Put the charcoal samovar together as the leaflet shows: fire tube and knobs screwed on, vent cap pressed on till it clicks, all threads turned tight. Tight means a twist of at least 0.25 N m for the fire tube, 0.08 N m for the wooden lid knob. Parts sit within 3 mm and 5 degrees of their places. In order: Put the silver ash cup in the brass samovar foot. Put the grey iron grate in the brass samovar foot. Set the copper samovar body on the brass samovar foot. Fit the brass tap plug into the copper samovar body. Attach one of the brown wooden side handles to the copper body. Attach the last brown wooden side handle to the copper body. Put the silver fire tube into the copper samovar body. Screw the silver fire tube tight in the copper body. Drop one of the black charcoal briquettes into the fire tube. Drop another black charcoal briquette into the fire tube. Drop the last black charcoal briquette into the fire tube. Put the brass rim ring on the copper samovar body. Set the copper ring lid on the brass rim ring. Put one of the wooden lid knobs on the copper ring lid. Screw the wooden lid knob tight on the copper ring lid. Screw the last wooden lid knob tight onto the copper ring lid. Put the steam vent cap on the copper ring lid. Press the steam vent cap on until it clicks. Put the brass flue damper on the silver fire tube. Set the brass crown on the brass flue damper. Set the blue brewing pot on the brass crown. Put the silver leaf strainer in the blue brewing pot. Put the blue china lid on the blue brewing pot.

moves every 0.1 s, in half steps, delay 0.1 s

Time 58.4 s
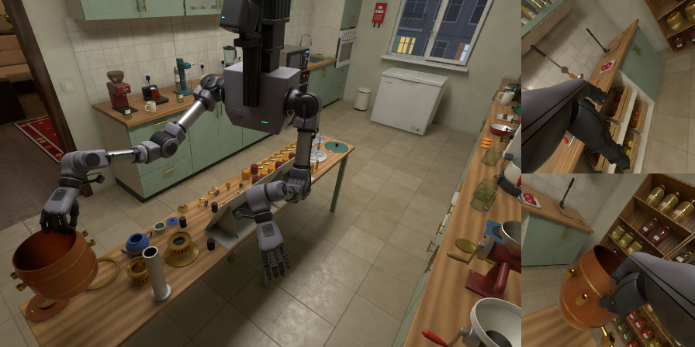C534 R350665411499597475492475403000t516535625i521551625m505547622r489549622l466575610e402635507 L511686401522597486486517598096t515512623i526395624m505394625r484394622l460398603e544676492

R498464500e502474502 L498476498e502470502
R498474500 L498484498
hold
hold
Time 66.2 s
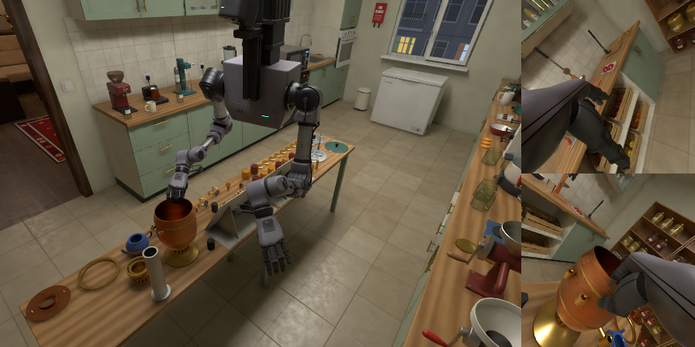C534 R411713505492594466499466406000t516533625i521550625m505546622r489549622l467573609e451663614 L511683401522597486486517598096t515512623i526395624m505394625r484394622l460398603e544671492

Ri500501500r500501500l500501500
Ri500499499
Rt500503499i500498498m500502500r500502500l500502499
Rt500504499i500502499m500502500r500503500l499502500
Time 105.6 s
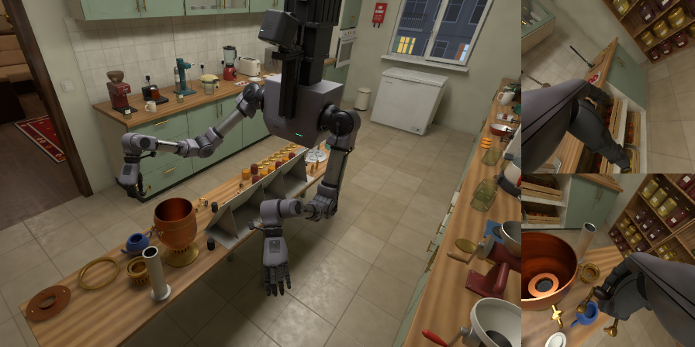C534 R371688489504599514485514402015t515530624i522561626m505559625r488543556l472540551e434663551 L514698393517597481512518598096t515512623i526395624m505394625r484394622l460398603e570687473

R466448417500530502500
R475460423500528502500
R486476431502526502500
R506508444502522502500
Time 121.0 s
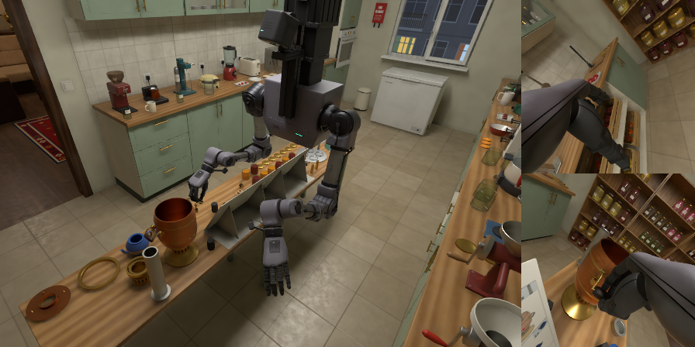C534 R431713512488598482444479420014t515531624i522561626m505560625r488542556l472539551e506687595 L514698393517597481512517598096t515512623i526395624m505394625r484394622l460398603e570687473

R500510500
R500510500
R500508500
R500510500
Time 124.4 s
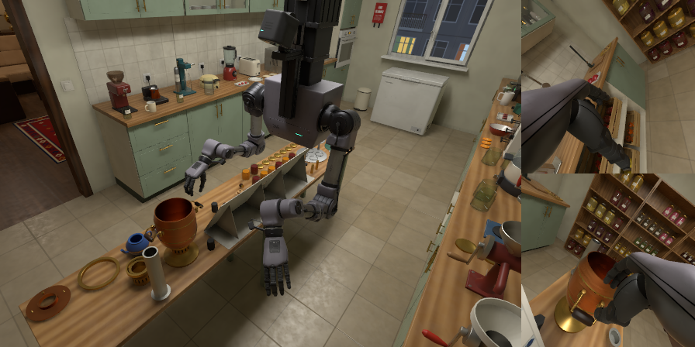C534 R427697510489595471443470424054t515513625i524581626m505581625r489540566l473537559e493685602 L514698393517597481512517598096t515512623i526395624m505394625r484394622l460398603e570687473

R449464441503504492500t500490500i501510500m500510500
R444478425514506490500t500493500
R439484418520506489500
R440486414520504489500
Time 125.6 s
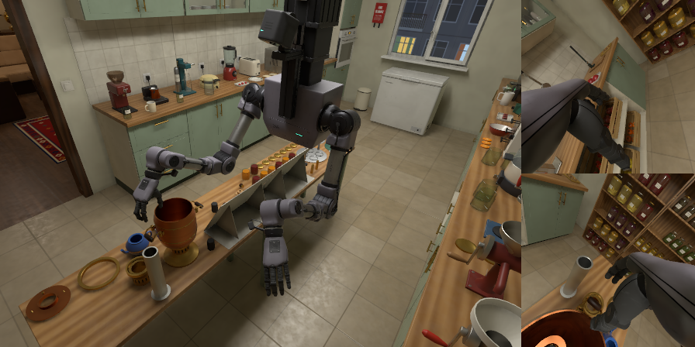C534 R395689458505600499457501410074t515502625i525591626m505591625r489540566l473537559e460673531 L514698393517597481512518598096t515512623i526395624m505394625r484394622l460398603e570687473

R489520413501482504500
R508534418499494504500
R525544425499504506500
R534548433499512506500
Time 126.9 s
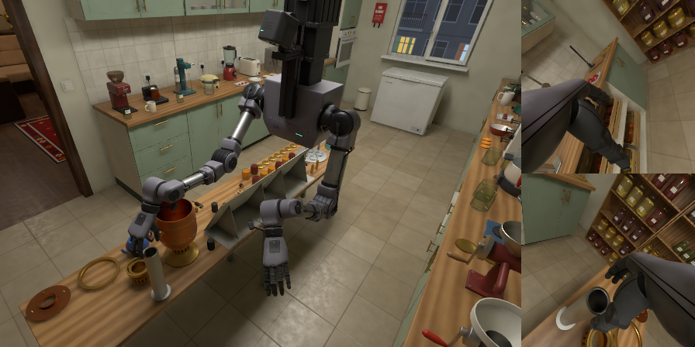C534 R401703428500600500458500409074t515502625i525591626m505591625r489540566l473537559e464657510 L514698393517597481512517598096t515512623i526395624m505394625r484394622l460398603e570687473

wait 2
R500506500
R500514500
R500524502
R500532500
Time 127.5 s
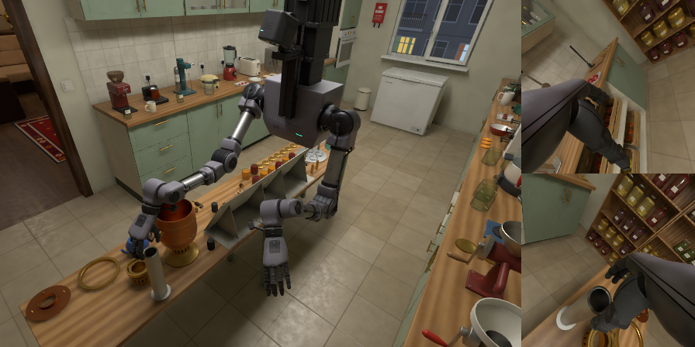C534 R401706428500600501458500409074t515502625i525591626m505591625r489540566l473537559e463657510 L514698393517597481512517598096t515512623i526395624m505394625r484394622l460398603e570687473

R500536500
R500532500498500500500
R500524500
R500518500t500501500m500498500
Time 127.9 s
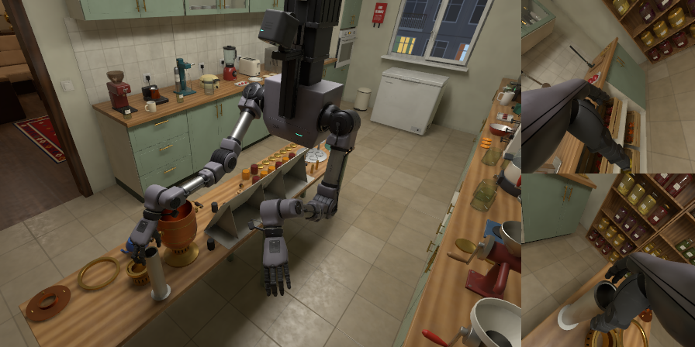C534 R401713428500600500458500409074t515502625i525591626m505591625r489540566l473537559e463657510 L514698393517597481512517598096t515512623i526395624m505394625r484394622l460398603e570687473

Rt500504500i500497500m500495500
R500502500
Rt500504500i500497500m500495500
Rt500504500i500497500m500495500
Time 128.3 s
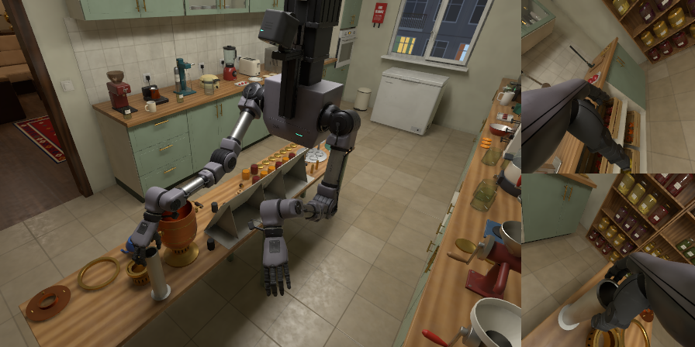C534 R400714428500600500458500409067t515505625i524589626m505587625r489540566l473537559e463657510 L514698393517597481512517598096t515512623i526395624m505394625r484394622l460398603e570687473

Ri500496500m500495500
Rt500504500m500495500
Rt500504500i500496500m500495500
Rt500504500i500496500m500495500
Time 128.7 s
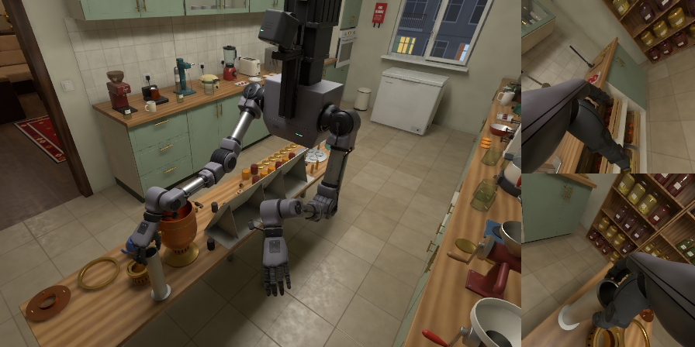C534 R401714428500600500458500409057t515510625i524584626m505580625r489540566l473537559e463657510 L514698393517597481512517598096t515512623i526395624m505394625r484394622l460398603e570687473

Rt500504500i500496500m500495500
Rt500504500i500496500m500500499
Rt500499500i500495500m500501500
Ri500495500
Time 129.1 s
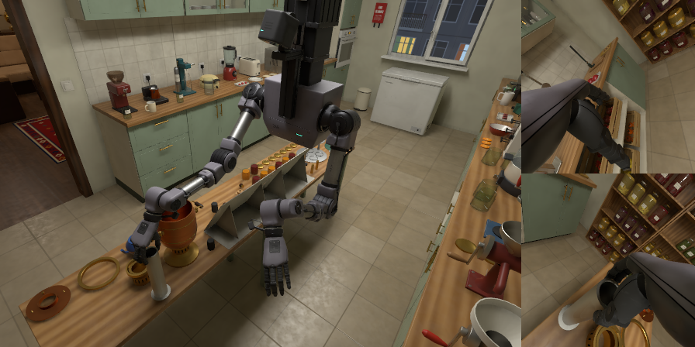C534 R401714428500600500458500409052t515512625i523579626m505579625r489540566l473537559e463657510 L514698393517597481512517598096t515512623i526395624m505394625r484394622l460398603e570687473

Ri500495500
Rt500507499i500497499m500497499
Rt501519497i499493498m500492498r500500498l500501498
Rt502529495i499488498m500488497r500500497l500500497
Rt502529494i499485497m500487496
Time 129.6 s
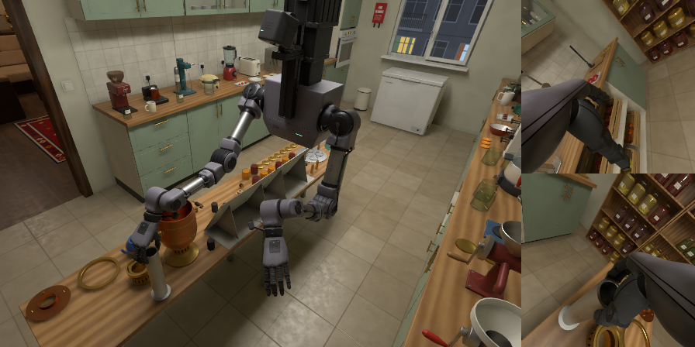C534 R401714428500600500458500409048t515514624i523577625m505578625r489540564l473538558e463657510 L514698393517597481512517598096t515512623i526395624m505394625r484394622l460398603e570687473

Rt502529494i499483497m500485496r500500497l500500498
Rr500500497l500500498
Rl500500498
Rr500500497l500500498
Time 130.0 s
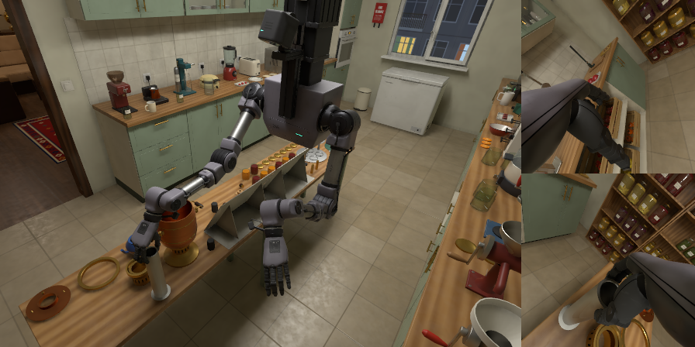C534 R401714428500600500458500409047t515514624i523576625m505577625r489541561l473538555e463657510 L514698393517597481512517598096t515512623i526395624m505394625r484394622l460398603e570687473

hold
R500492500t503530493r500501497l500501498
R500482500
R498464500
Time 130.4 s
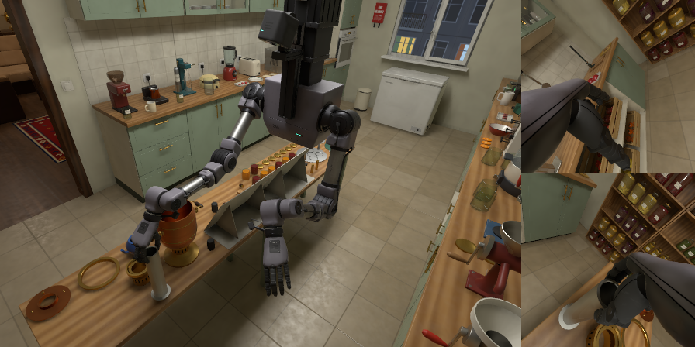C534 R401712429500600500458500409047t515514624i523576625m505577625r488541557l473538553e463658510 L514698393517597481512517598096t515512623i526395624m505394625r484394622l460398603e570687473

R496448499r500501498l500501498
R491426503
R489412506
R486402512
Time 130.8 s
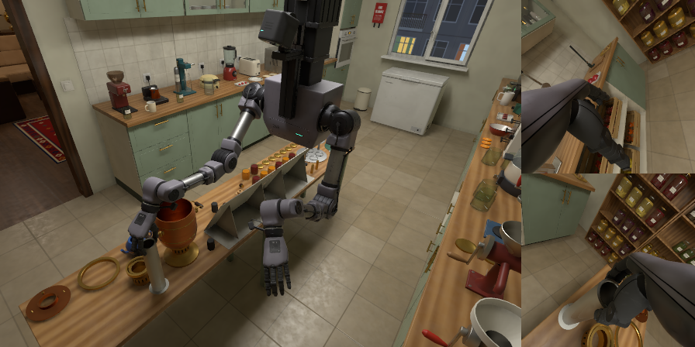C534 R399698429500600500458500409047t515514624i523576625m505577625r488542556l472539551e463657510 L514698393517597481512517598096t515512623i526395624m505394625r484394622l460398603e570687473

R483398513
R482396513
R480394513
R481396515
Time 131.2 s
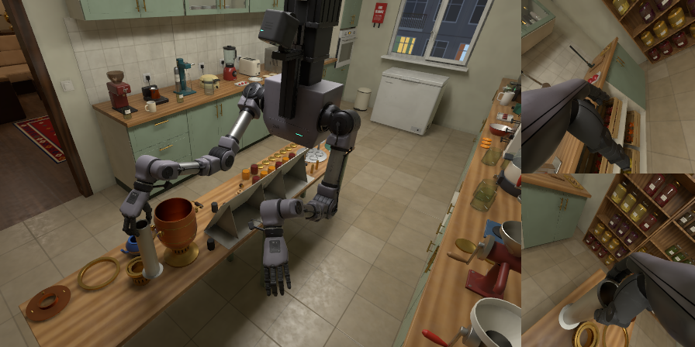C534 R396676432500600500458500409047t515514624i523576625m505577625r488542556l472539551e459653509 L514698393517597481512517598096t515512623i526395624m505394625r484394622l460398603e570687473

R483394515500502500500
R483396517
R484402524
R484406532
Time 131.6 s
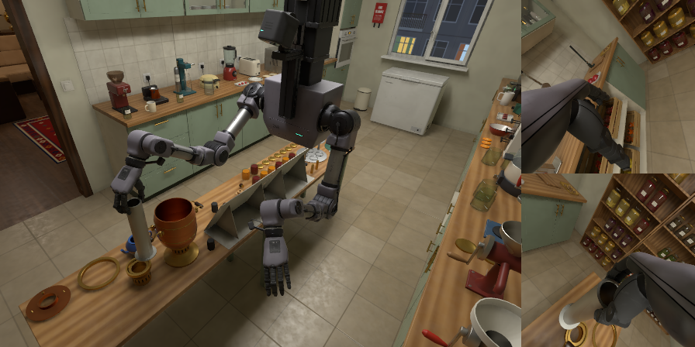C534 R392655437500600499457499410047t515514624i523576625m505577625r488542556l472539551e453645507 L514698393517597481512517598096t515512623i526395624m505394625r484394622l460398603e570687473

R485408540500498498500
R487418542
R489434539
R493450529
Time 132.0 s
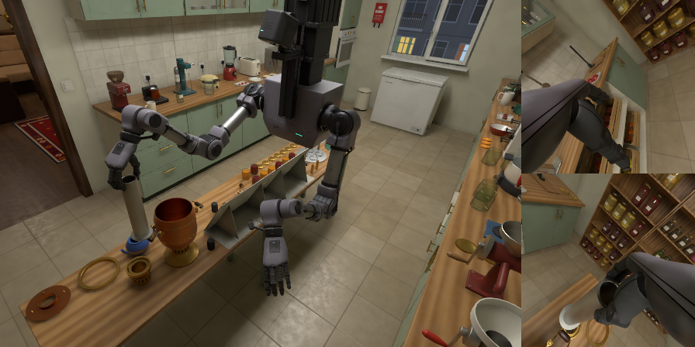C534 R390637445500600499458499409047t515514624i523576625m505577625r488542556l472539551e447639508 L514698393517597481512517598096t515512623i526395624m505394625r484394622l460398603e570687473

R497468518502498500500
R499484508
R497494504500500500500
hold
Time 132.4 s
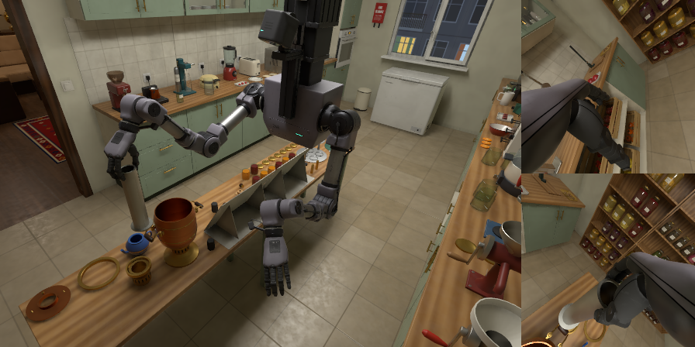C534 R389634448500600500459500409047t515514624i523576625m505577625r488542556l472539551e445637508 L514698393517597481512517598096t515512623i526395624m505394625r484394622l460398603e570687473

hold
R500498498 B499499500
B492500500
B478500499
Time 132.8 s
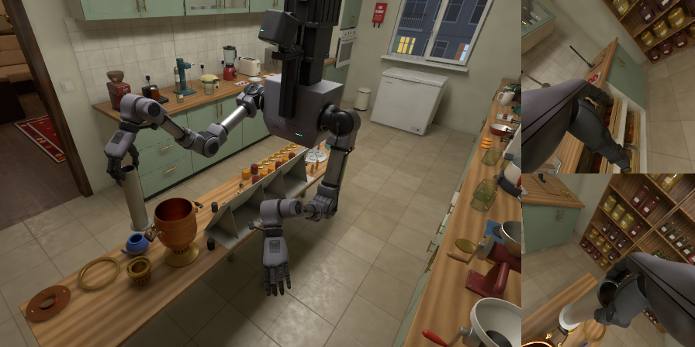C534 R390633448500600500459500409047t515514624i523576625m505577625r488542556l472539551e446637509 L514698394517597481512517598096t515512623i526395624m505394625r484394622l460398603e571687474

B463500499
B451500499
B445500498
B443500498
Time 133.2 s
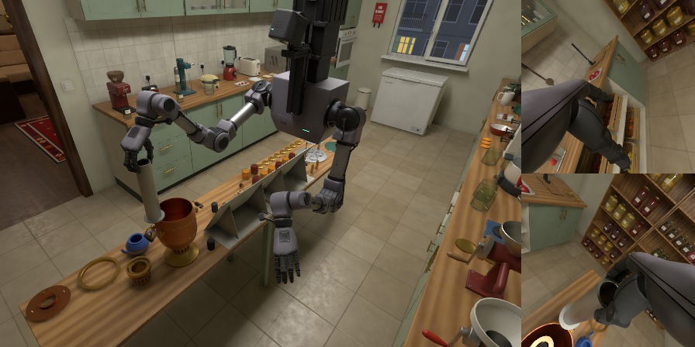C534 R402634464500600500458500409047t515514624i523576625m505577625r488542556l472539551e458637525 L527698409517597481512517598096t515512623i526395624m505394625r484394622l460398603e583687489

B448500498
B458500498
B471500499
B486500500
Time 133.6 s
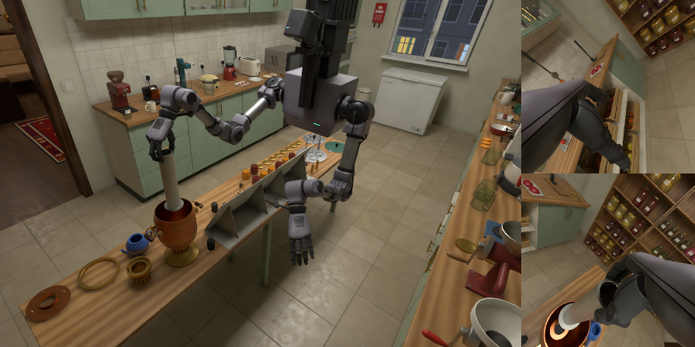C534 R414634481500600500458500409047t515514624i523576625m505577625r488542556l472539551e471637540 L539699425517597481513517598096t515512623i526395624m505394625r484394622l460398603e595687504

hold
hold
hold
hold
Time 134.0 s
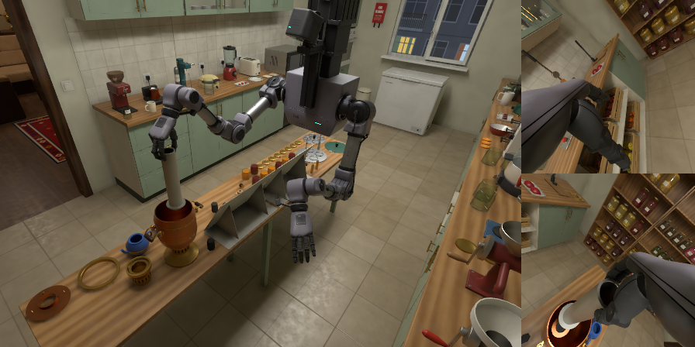C534 R414634480500600500458500409047t515514624i523576625m505577625r488542556l472539551e471637540 L539698425517597481513517598096t515512623i526395624m505394625r484394622l460398603e595687504

hold
hold
R493500503
R488504508
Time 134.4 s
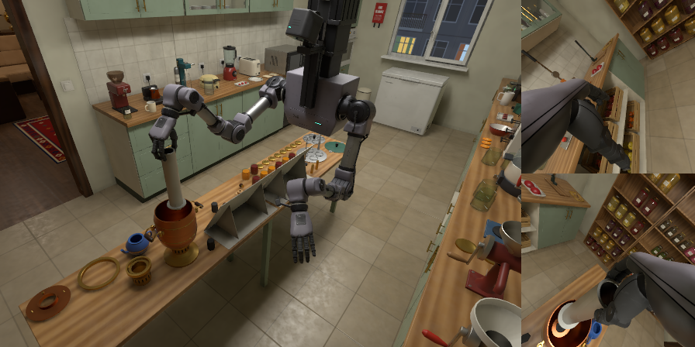C534 R414634481500600500458500409047t515514624i523576625m505577625r488542556l472539551e471637541 L539698425517597481513517598096t515512623i526395624m505394625r484394622l460398603e595687504

R484506511
R482504513500498500500
R482504511
R484504509
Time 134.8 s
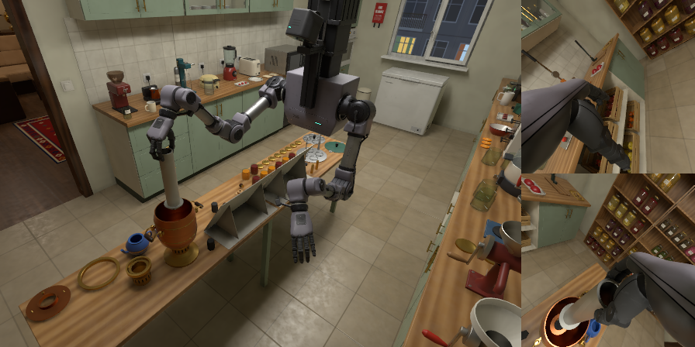C534 R410636483500600500459500409047t515514624i523576625m505577625r488542556l472539551e468638543 L539698425517597481513517598096t515512623i526395624m505394625r484394622l460398603e595687504

hold
R498498502
hold
hold
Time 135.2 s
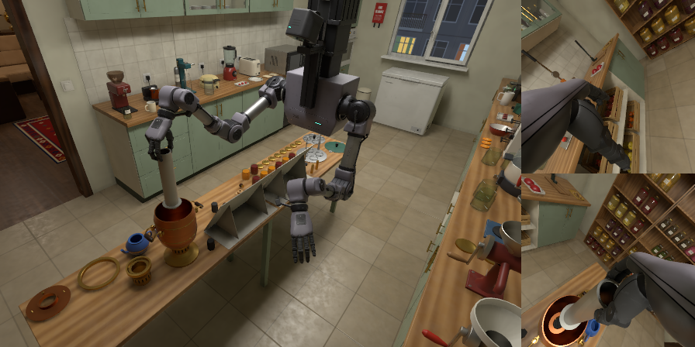C534 R409636484500600500459500409047t515514624i523576625m505577625r488542556l472539551e468638544 L539698425517597481513517598096t515512623i526395624m505394625r484394622l460398603e595687504

hold
hold
R498496500
hold
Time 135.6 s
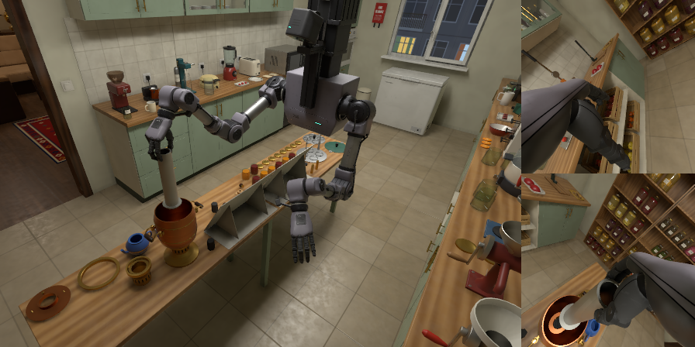C534 R409636484500600500459500409047t515514624i523576625m505577625r488542556l472539551e467638544 L539698425517597481513517598096t515512623i526395624m505394625r484394622l460398603e595687504

hold
hold
hold
hold
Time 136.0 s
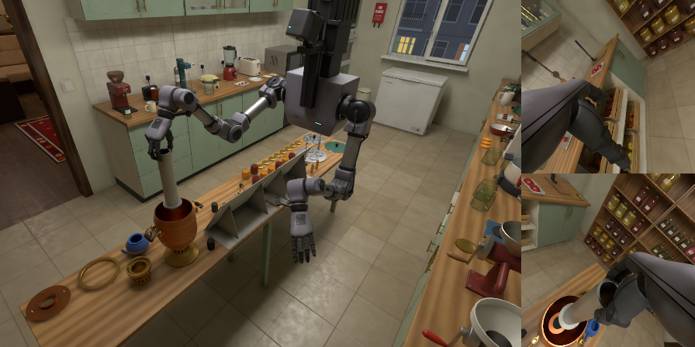C534 R409636484500600500459500409047t515514624i523576625m505577625r488542556l472539551e467638544 L539698425517597481513517598096t515512623i526395624m505394625r484394622l460398603e595687504

hold
R500502498
R500510498502500502500
R501524496t504530493r500501500l500501500
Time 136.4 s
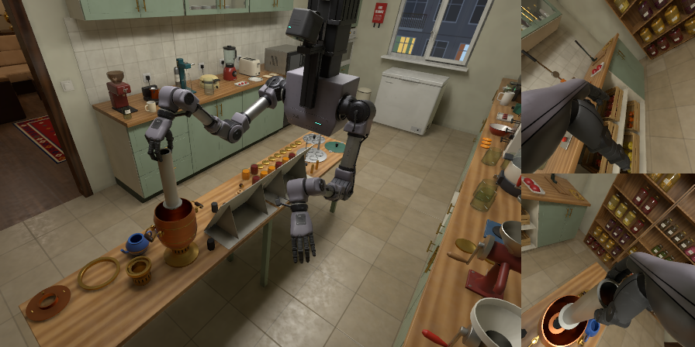C534 R409638484500600501459500409047t515514624i523576625m505577625r488542556l472539551e468639544 L539698425517597481513517598096t515512623i526395624m505394625r484394622l460398603e595687504

R503536496
R502552498
R500560500
R500566498
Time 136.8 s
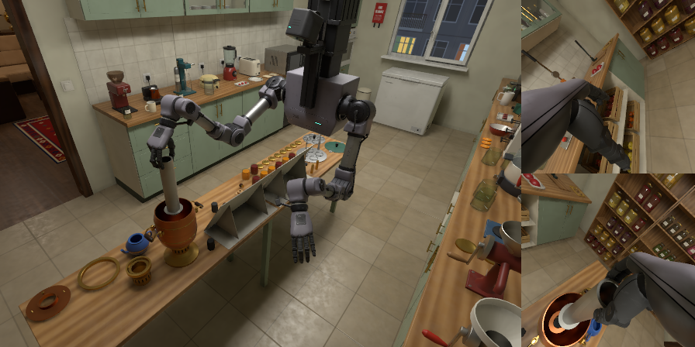C534 R410649484499600501459501409047t516514624i523576625m505577625r488543555l472540551e470645546 L539698425517597481513517598096t515512623i526395624m505394625r484394622l460398603e595687504

R500564500500500502500
R500566500
R500566500
R498566500
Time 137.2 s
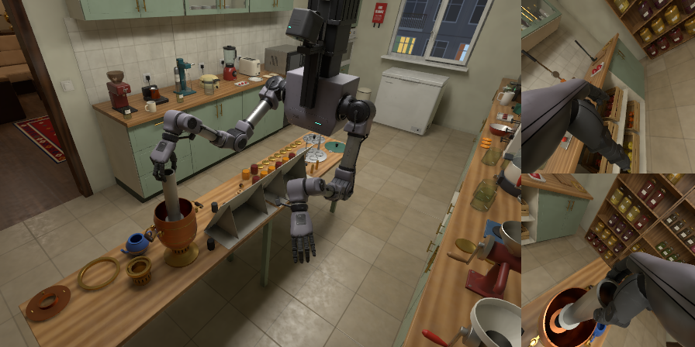C534 R410664484499600501459500409047t516514624i523576625m505577625r488543555l472540551e474653550 L539698425517597481513517598096t515512623i526395624m505394625r484394622l460398603e595687504

R498564500
R500564500
R500564500
R500556498
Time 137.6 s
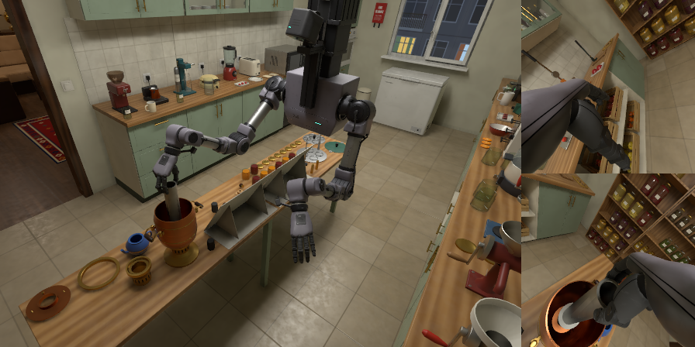C534 R410677484499600501459500409047t516514624i523576625m505577625r488543555l472540551e476658552 L539698425517597481513517598096t515512623i526395624m505394625r484394622l460398603e595687504

R500548498
R500534500
R500518500
R498506500t501530493
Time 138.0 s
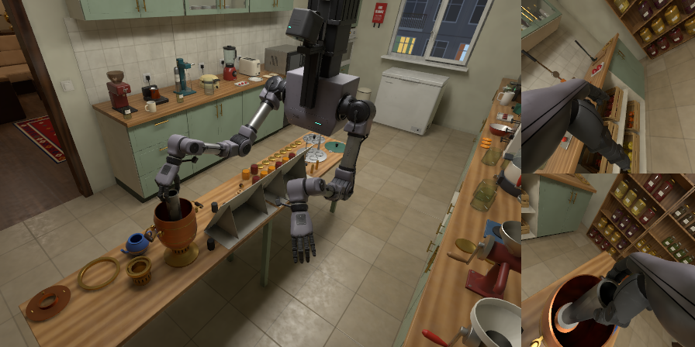C534 R410687484499600501459500409047t516514624i523576625m505577625r488543555l472540551e478662554 L539698425517597481513517598096t515512623i526395624m505394625r484394622l460398603e595687504

hold
hold
hold
hold
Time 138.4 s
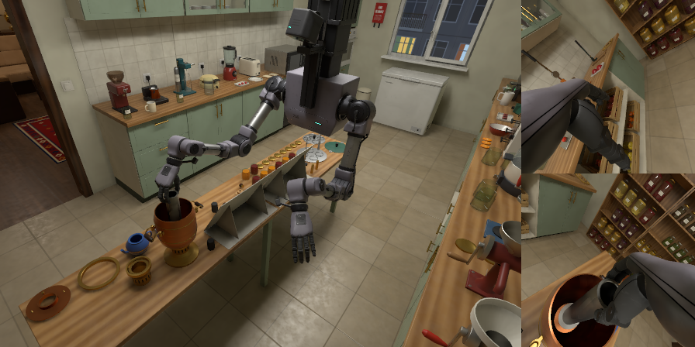C534 R410688484499600501459500409047t515514624i523576625m505577625r488543555l472540551e478662554 L539698425517597481513517598096t515512623i526395624m505394625r484394622l460398603e595687504

hold
R498500500
R498502500500500498500
R498504500
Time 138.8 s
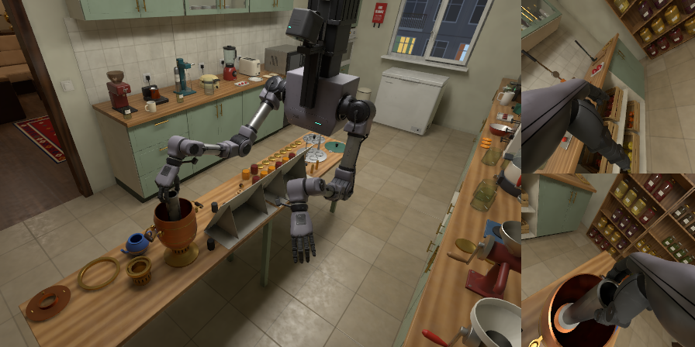C534 R410688484499600501459500409047t515514624i523576625m505577625r488543555l472540551e478662555 L539698425517597481513517598096t515512623i526395624m505394625r484394622l460398603e595687504

R498502500
R498504502
R498506502500500498500
R498508500
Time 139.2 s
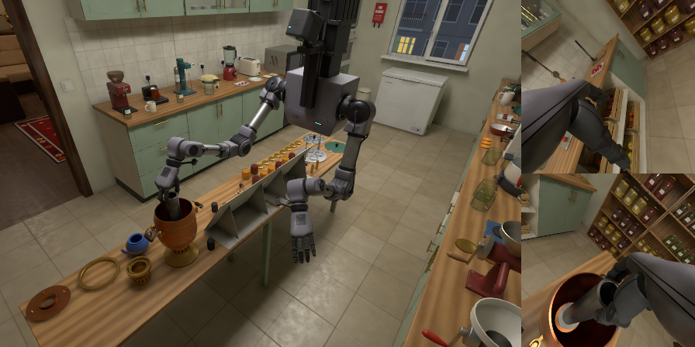C534 R409690484500600501459501409047t515514624i523576625m505577625r488543555l472540551e478662555 L539698425517597481513517598096t515512623i526395624m505394625r484394622l460398603e595687504

R498506498
R500508500
R500508500
R500508500
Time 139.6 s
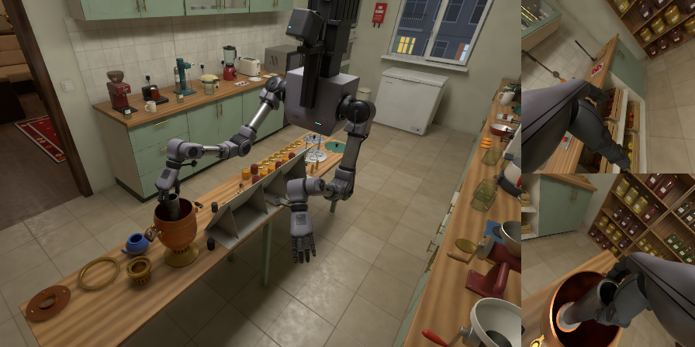C534 R409692484501600501459501409047t515514624i523576625m505577625r488543555l472540551e478662555 L539698425517597481513517598096t515512623i526395624m505394625r484394622l460398603e595687504

R500506500
R500506498
R500496500
R500496500t504531493i499486497
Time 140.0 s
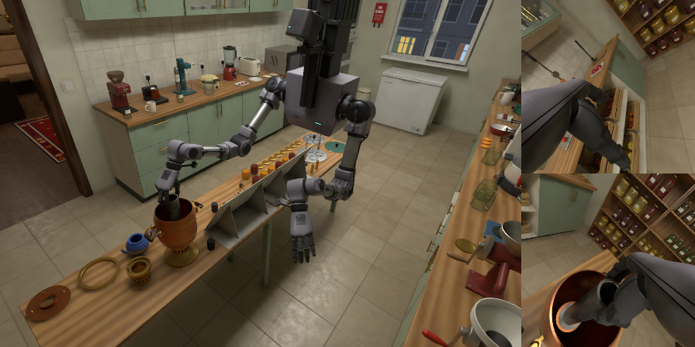C534 R409693484500600501459501409047t515514624i523576625m505577625r488543555l472540551e478663555 L539698425517597481513517598096t515512623i526395624m505394625r484394622l460398603e595687504

hold
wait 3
R500498498
R500498498500506500500
R500498498500540500500
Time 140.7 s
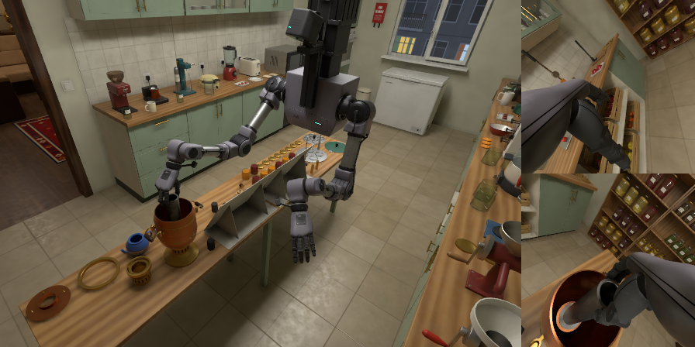C534 R409693484500600501457501410047t515514624i523576625m505577625r488543555l472540551e478663555 L539698425517597481513517598096t515512623i526395624m505394625r484394622l460398603e595687504

R500498498500578500500
R500498498500596500500
R500498498502598500500
R500498498502598500500
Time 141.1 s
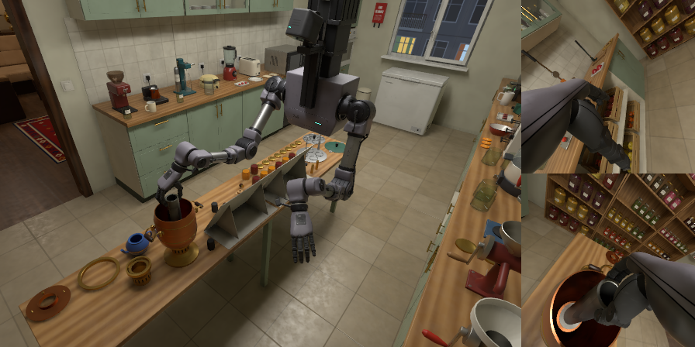C534 R409693484501600501411502454047t515514624i523576625m505577625r488543555l472540551e487663549 L539698425517597481513517598096t515512623i526395624m505394625r484394622l460398603e595687504

R500498498502600500500
R500498498502598500500
R500498498502592502500
R500498500500556502500
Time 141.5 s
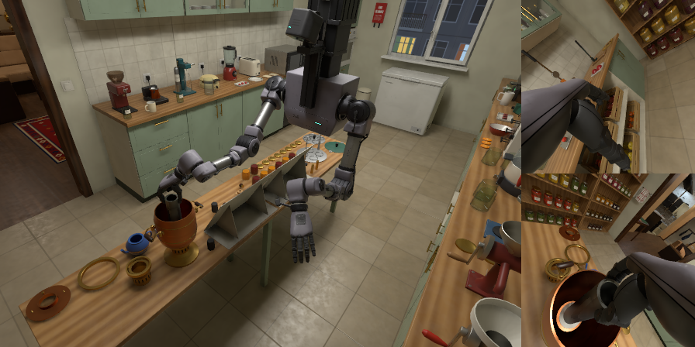C534 R409693484501600500403501525047t515514624i523576625m505577625r488543555l472540551e486651539 L539698425517597481513517598096t515512623i526395624m505394625r484394622l460398603e595687505

R502498498500520500500
hold
R500498498
R500500498t503522496i499488498m500489497
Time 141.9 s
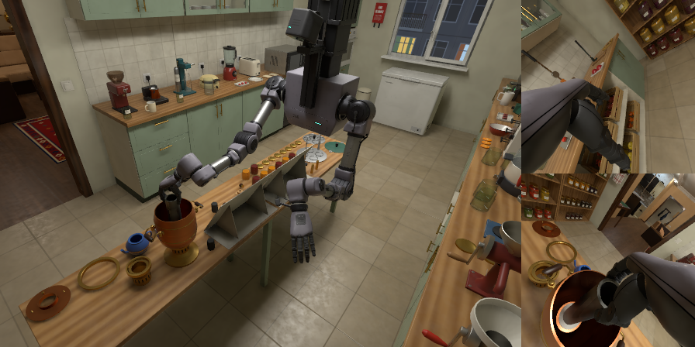C534 R409693484501600500406501533047t515515624i523576625m505577625r488543555l472540551e486649537 L539698425517597481513517598096t515512623i526395624m505394625r484394622l460398603e595687504

R500500498500498500500t501508499i500496499m500496499
Rt500499500i500501500m500501500
R502500498500496498500
Ri500501500m500501500
R502500500500498500500t500499500
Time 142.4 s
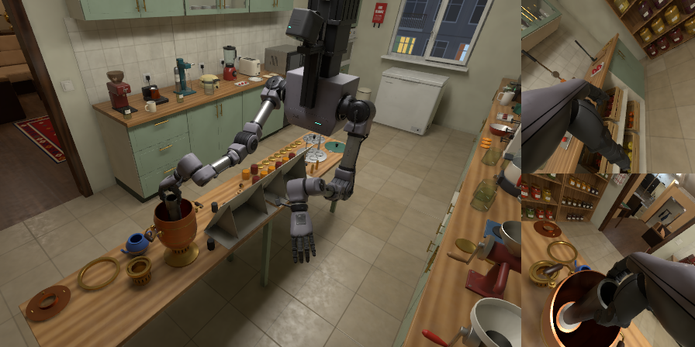C534 R409693484501600500405501531051t515513624i523578625m505580625r488543555l472540551e486649537 L539698425517597481513517598096t515512623i526395624m505394625r484394622l460398603e595687504

R502500502500494502500t500497500i500502500m500502500
R502502500500462502500t500494500i501506500m500506500r500499503l500499502
R502502500500426500500i501509500m500508500r500497506l500499504
R502502502500410500500i501505500m500505500r500497506l500499504
